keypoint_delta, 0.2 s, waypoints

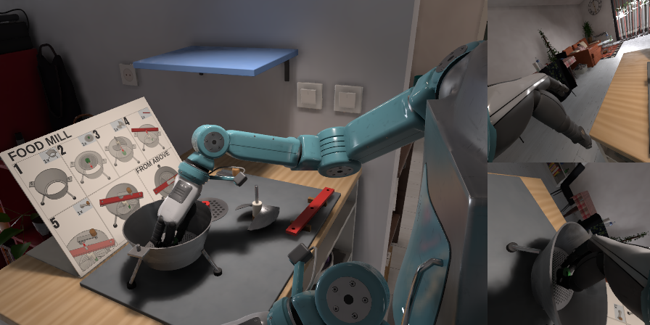R -173 479 643, -26 96 13, -49 -2 -87, 19, tips 15 27 125, 21 60 127, 4 62 125. L -74 435 308, -37 90 22, 89 27 38, 96, tips 15 12 123, 21 -106 124, 4 -106 125. Base. Camera 550, -2 43 90, 100 6 0

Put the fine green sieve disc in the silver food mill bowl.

R500499500502499504498499496t500500500i499501500m500501500 B500500500
